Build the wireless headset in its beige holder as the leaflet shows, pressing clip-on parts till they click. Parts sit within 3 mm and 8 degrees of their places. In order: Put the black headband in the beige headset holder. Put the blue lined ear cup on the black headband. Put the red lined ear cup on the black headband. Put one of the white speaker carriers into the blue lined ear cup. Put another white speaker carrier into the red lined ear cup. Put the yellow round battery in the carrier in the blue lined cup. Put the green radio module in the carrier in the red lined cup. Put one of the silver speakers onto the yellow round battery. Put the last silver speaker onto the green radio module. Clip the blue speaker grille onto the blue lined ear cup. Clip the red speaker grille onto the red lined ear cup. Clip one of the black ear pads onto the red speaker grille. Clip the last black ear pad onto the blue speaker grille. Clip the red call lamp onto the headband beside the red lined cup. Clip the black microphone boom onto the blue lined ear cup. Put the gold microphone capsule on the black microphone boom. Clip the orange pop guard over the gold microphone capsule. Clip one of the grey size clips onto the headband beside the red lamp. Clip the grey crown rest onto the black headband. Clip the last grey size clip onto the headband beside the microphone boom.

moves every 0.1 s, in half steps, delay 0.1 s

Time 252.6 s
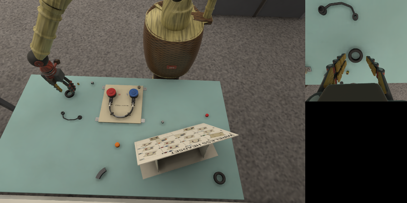C562 R376709381501600500400501502070e443565413

hold
R506512497
R507526493
R507534495
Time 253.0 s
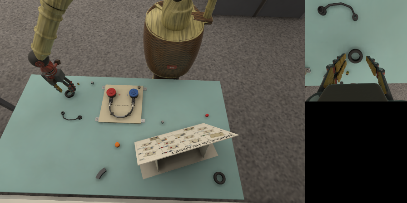C562 R376710381501600500400501502070e443565413

R502526500
R502514502
hold
hold
